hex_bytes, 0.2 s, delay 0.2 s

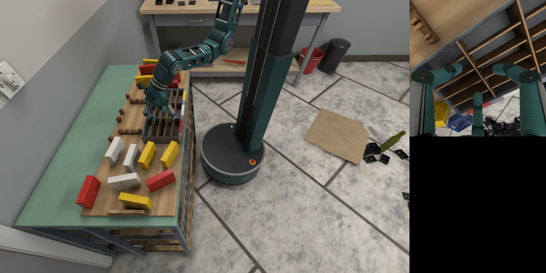R -189 579 574, -3 100 4, 88 1 48, 64, tips 0 -39 152, 33 19 152, -38 22 152. Base. Camera 1505, -1 78 62, 100 1 0

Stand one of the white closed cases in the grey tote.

A0E8987C47D97DF9EF9A0800800800800800800800800800800800800
